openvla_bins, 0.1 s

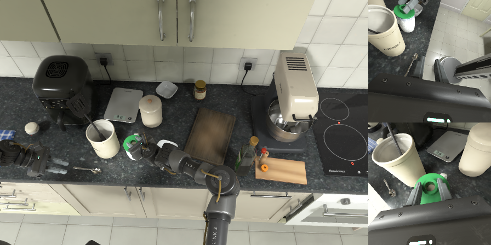R -228 87 1254, -56 -19 81, 74 -56 38, 38. L -478 180 1110, 73 35 59, 4 84 -55, 24. Base. Camera 1223, 2 -55 -84

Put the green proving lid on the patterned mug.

128 128 128 128 128 128 0 128 128 128 128 128 128 56 128 128 128
